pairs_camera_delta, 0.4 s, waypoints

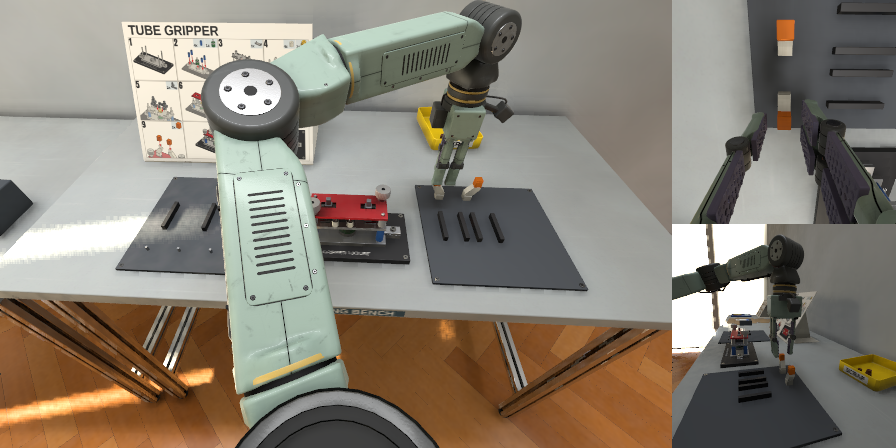R 215 -109 633, 0 68 73, -5 73 -68, 33. Base. Camera 1319, 0 -68 -73

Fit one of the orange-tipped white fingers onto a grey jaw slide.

position x=+0 y=+21 z=+23 rotation rx=+0.0 ry=-0.1 rz=-0.1 | base forward=+0 left=+0 turn_left=+0.0
